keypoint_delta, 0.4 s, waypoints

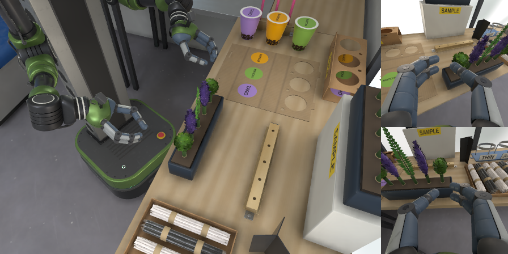R -154 602 440, 88 36 -31, -33 0 -94, 20, tips 0 -19 146, 12 18 147, -12 18 146. L 40 569 692, 64 37 -67, -73 0 -69, 20, tips 0 19 145, 12 -18 147, -12 -18 147. Base. Camera 1524, -2 80 60, 100 3 0

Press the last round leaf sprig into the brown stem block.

done
